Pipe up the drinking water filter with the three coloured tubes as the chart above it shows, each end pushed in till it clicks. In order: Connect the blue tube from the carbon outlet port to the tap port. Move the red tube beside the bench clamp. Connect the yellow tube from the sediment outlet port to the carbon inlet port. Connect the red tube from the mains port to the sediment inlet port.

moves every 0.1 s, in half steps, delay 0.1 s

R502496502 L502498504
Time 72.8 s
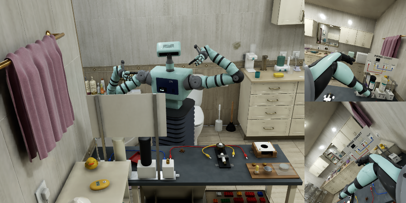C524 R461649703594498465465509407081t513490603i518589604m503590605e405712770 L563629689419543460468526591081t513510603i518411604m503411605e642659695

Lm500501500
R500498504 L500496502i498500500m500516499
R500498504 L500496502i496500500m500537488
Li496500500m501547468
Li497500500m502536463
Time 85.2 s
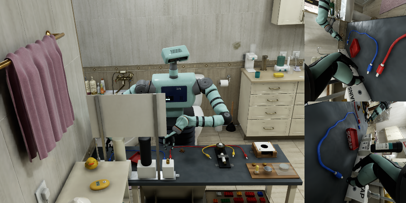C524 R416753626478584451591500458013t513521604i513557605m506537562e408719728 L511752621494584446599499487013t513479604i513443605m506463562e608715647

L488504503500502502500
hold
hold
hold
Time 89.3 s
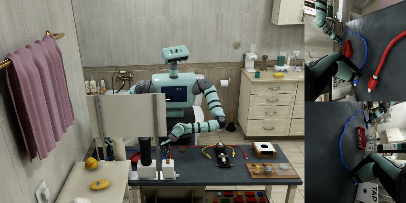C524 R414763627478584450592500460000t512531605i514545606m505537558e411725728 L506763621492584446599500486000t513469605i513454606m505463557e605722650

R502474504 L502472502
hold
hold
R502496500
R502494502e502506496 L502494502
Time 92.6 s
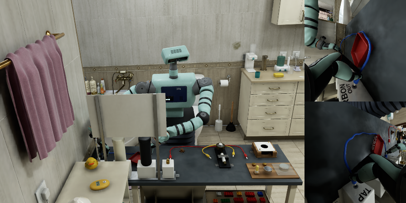C524 R405757611472582450588543522000t512532605i514546606m505537556e408711697 L477760606481584449594500466000t513470606i514455606m506463555e573710644

R503496492 L499498492
R503496494 L501496494
R507498495 L498494498
R512502497 L494496499
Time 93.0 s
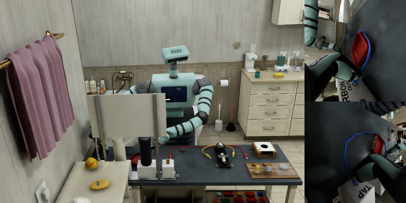C524 R405758608472582450587543522000t512532605i514547606m505537556e409712694 L476760604481584449594500466000t513470606i514455606m506463555e571709645

R516506498 L490496499t501487496i502510496
R518508498t501509497i502487496 L488494499t501486496i502511496m500500499
R512504497 L492496497t501485495i502512495
R506500497 Lt501484495i502513495
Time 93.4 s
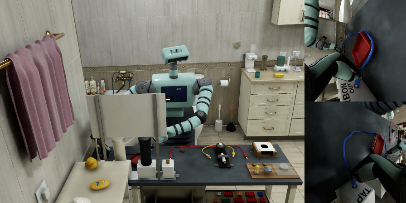C524 R408759609472582450587543522000t512532605i514547606m505537556e410713694 L473760604481584449594500466000t513470606i514456606m506462555e568709645

Lt501488497i502510497
Li502510497m500500501
Rm500500501 L502498498500498500500m500500502
R504498498 L499498492500488500500
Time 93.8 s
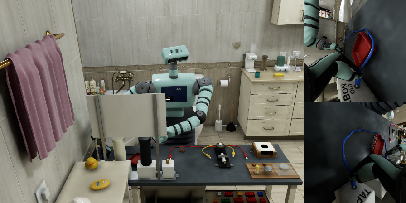C524 R408760608472582450587543522000t513531605i514545606m505537556e410713694 L473760604481584449594500466000t513469606i515454606m506463554e568709645

R504500496498502500500 L496498483500478500500t500488496m500501502
R505502488494510501500m500500501 L496500479500474500500
R506502481490520501500 L496500479500474500500t500487496i501512496
R509502477488524501500m500500501 L499500474498484500500i501513495
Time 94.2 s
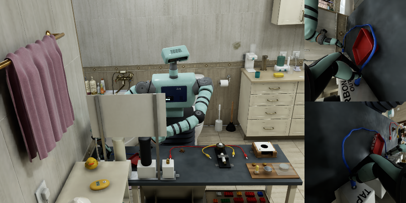C524 R408760607469580449588544516000t513531605i514545606m505537557e410714695 L472760602490584447598500481000t514469606i515454606m506463557e565708647

R507502475488522501500 L501502470498494500500t499485495i501515495e479486504
R503502470492514501500 L503504470t497483494i501515494m500499499e482482500
R501504468t500512496i501487495 L503504468t496482494i502516494e484484500
R502504466t499513496i501486495m500500499 L503506470t497481493i503517493m500499498e486488501
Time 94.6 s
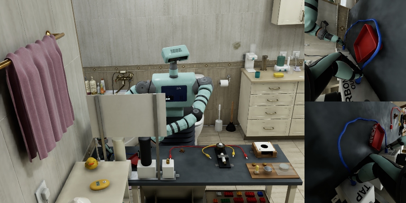C524 R409760605462576448589545501000t515531605i514546606m505537557e411716695 L472759600492584446599500486000t517470606i513455606m506463557e562706647

R499504470t498514495i502484494 L505506474t497482494i503515494e492490499
R497504472t497515495 L505506487t496485495i502513495e503490494
R497504474t497516494i503483493m500500498 L506508503t496484495i502514495e515494490
R497504488t497518494i503482493 L505508513t497483494i503516494e517498492
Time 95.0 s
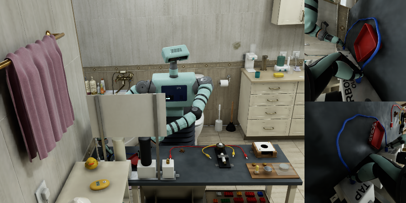C524 R409760604462577449589545501000t518531605i514546606m505537557e412716693 L472759600492584446599500486000t517470606i514455606m506462555e562703645

R500504504t497519493i503480492 L502504516t498482493i502517493e517502494
R499504514 L501502514t499483494i500516494
R500502518t497521492i503479491m500501498 Lt499489496i500511496
R500500516 Lm500501501
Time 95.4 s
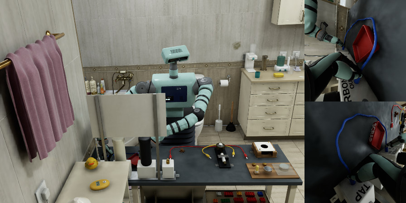C524 R409760604462576448589546501000t517530606i514545606m505537555e410716697 L472760601492584446599500486000t513469606i513455606m506462555e565703644

R501500512t497519493i503482492 L503498508t500487496i502512496m500501502
Rt496513496i502487496 Lt501488497i502511497
Rt496511496i502489496m500499502
Ri502489496m500499503 Lm500500501
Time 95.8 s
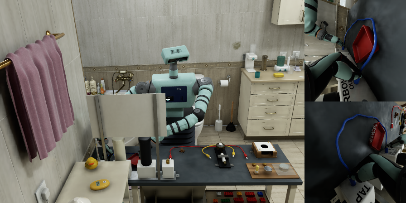C524 R409761605462576448589545501000t516531606i514545606m505538553e410716698 L472760601492584446599500486000t512469606i514455606m506463556e565703644

R502498504t497506498i501494498m500499504 L502498504t501494497i501506498m500500502
R500496500500500500500t498498499i500505500m500500505 L500496502t501503499i499495500m500500504
R500496500t498492499i499512499m500500506 L502496502t501509499i499487500m500500505
Rt498491499i499513499 Lt501509499i499487499
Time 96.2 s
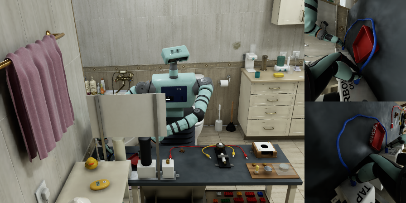C524 R409761605462576448589545501000t514530605i514546606m505537557e410716698 L472760601492584446599500486000t512470605i514454606m506464559e565703644

Rt499492499 L502496500t500508499i499491499
R504494500t500496500i500504500m500500501 L502494500t500504500
R504486502 L504486504
R503478506 L505476509
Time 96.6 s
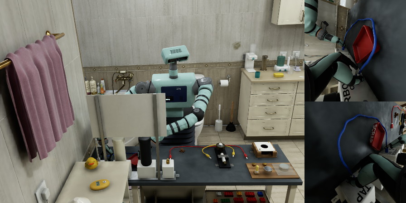C524 R409760605462576448589545501014t513521604i513558605m505537562e410716698 L472760601492584446599500486014t513479604i513442605m506463562e565703644

R506464517 L508464517502500500500i500501500
R513452526500498498500e486484519 L516456524504500498500
R533448532500496496500e486486523 L531454525513502495500
R557454534501494494500 L548458525521504494500
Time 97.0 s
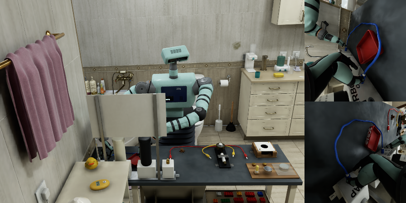C524 R411752609463576447589545502014t513521605i513558605m505537562e406712702 L474752605493585448599499486014t513480605i513443605m506463562e571698641

R581468529501490492500 L570466520531506493500
R602480523499488490500 L593476514541508492500
R615488518499486488500 L612484508549510493500
R619490517501486486500 L624490505553512496500
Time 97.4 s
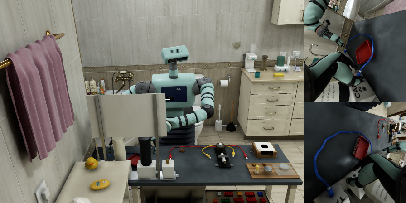C524 R430747614471578445591540508014t513521605i513558605m505537562e406712703 L491746609496596471598498481014t513480605i513443605m506463562e587695637

R621490517501486486500e521524476 L630492506552514500500
R621492519501486486500e525528472 L636492506552512504500
R619492519501486486500e526526467 L640492507549510509500
R619494519501484488500e530526461 L640494507545508515500
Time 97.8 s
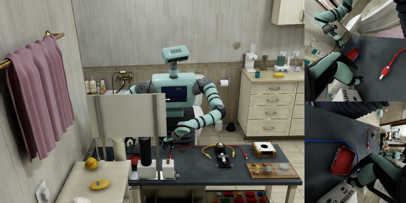C524 R456746618484581443593531518014t513521605i513558605m505537562e410717698 L519745611494599508596508473014t513480605i513443605m506463562e607698639

R619494517503484488500e537528456 L642496507538506520500
R619492517503486486500e541528452 L642496507531502525500e580540545
R621492517503486486500e547528451 L642496509523498529500e576560558
R619492517501486488500e554528449 L644496511515492530500e571566570
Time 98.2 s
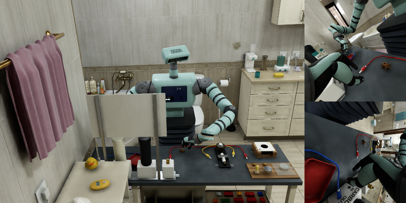C524 R479745621496583444593523527014t513521605i513558605m505537562e416721691 L546744613481593531593528475014t513480605i513443605m506463562e621703646

R617492516501486488500e559526452 L643496513505488529500e570556578
R617492518503486486500e563526452 L643496515495482528500e570540582
R615492518503486486500e569524453 L641496517484478522500e573522586
R615492516503486488500e575522456 L639496519474476515500e565518589
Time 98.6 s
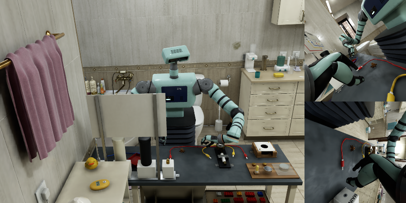C524 R509744625511584446591513538014t513521605i513558605m505537562e433728677 L580743615455585528585550485014t513480605i513443605m506463562e642716668

R615492516505486488500e581518458 L637494521465474504500e560510595
R613494516505486488500e582516464 L635494520458472496500
R601494515503488488500e575512472 L629494520452474483500
R585494513503490490500e565508479 L621494519449476470500
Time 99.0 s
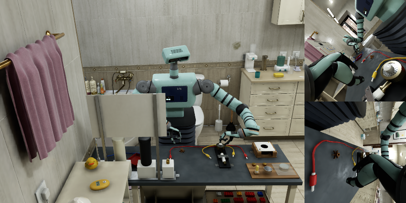C524 R535743628522584451588505548014t513521605i513558605m505537562e450731669 L609742618452588494587547488014t513480605i513443605m506463562e655716690

R559494510501492492500e548506487 L609496518450480462500
R533496508e531504493 L595502516454484457500
R514496503500498498500 L575516514464490460500
L555530510473494467500
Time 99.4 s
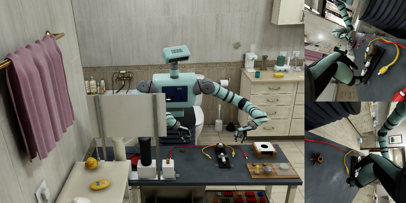C524 R547742630528584453585501552014t513521605i513558605m505537562e457732667 L633743620481588457598516489014t513480605i513443605m506463562e659716706

L536538506482496476500
L520540504490496485500
L508532503495498493500
L500522502
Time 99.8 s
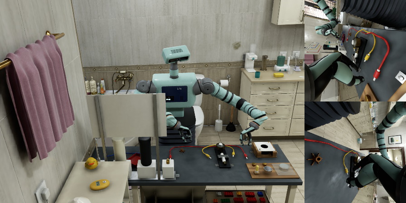C524 R547743629528584454585500552014t513521605i513558605m505537562e457732667 L641751620495584446600500491014t513480605i513443605m506463562e657721710

L498512504
hold
hold
L498496502
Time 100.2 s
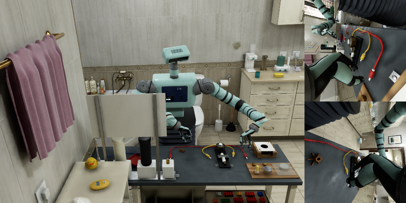C524 R547742629528584454585500552014t513521605i513558605m505537562e457732667 L641754620495584446600500491014t513480605i513443605m506463562e656722711

hold
hold
R498498502 L496496502
R496498502
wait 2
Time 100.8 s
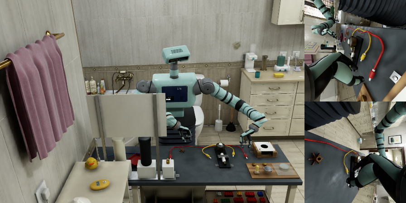C524 R547743629528584454585500552014t513521605i513558605m505537562e457732667 L641754620495584446600500491014t513480605i513443605m506463562e656722710

hold
L498508504
L495522506
L495536506
L498548504500502500500
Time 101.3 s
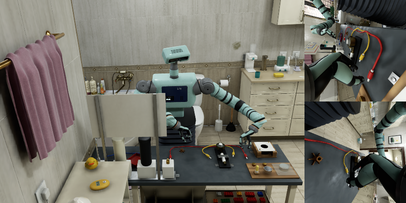C524 R547743629528584454585500552014t513521605i513558605m505537562e457732667 L640758621495584446600500491014t513480605i513443605m506463562e654724711

L498544504
L498534502
L498520502
L498508502e490512497
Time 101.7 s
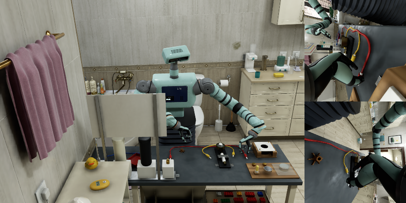C524 R547743629528584454585500552014t513521605i513558605m505537562e457732667 L640767621494584446600501490014t513480605i513443605m506463562e652728710

hold
hold
hold
L500498502t500494500i500504500
